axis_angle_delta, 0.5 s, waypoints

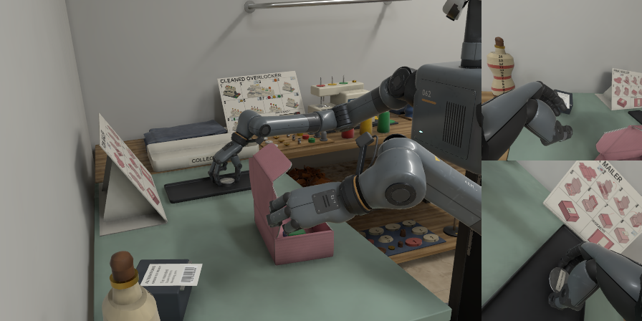R 634 -425 20, 1 -1 -100, 99 12 1, 50, tips 17 12 124, 26 77 125, 6 78 125, -13 40 66. L 649 260 217, 11 -76 -64, -99 -10 -5, 30, tips 17 -24 124, 26 -70 125, 6 -70 125, -13 -40 66. Base. Camera 890 939 581, -21 -92 -33, -97 24 -5

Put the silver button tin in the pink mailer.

right position: 0.0 0.0 2.9; rotation: 0.01 0.22 -0.98 0.5; gripper: 3.2; thumb: 0.1 1.5 -0.2; index: -0.1 -0.7 -0.1; middle: 0.0 -0.7 -0.2; ring: 0.0 0.0 -0.5
left position: 0.0 0.0 0.0; rotation: 0.20 -0.98 0.02 0.1; gripper: 3.0; thumb: 0.0 0.1 0.0; index: 0.0 0.0 0.0; middle: 0.0 0.0 0.0; ring: 0.0 -0.1 -0.1
base: 0.0 0.0 0.0
